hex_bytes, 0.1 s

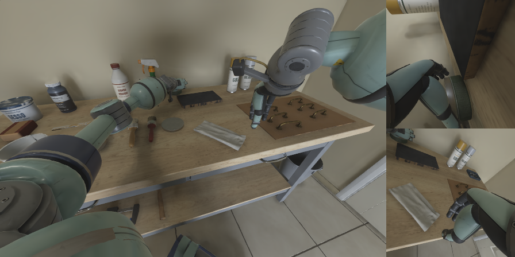R 174 219 324, 0 100 0, 33 0 94, 27, tips 15 25 124, 21 68 125, 4 68 125, -12 68 122. L -118 332 852, -42 50 76, -86 6 -51, 96, tips 15 18 119, 21 -112 121, 4 -113 121, -12 -114 118. Camera 364, 0 61 79, 100 1 0

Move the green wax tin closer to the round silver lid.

800800800800800800B6E80080080080080080080080080080080080080280E829800800800000800800800800800800800800800800800800
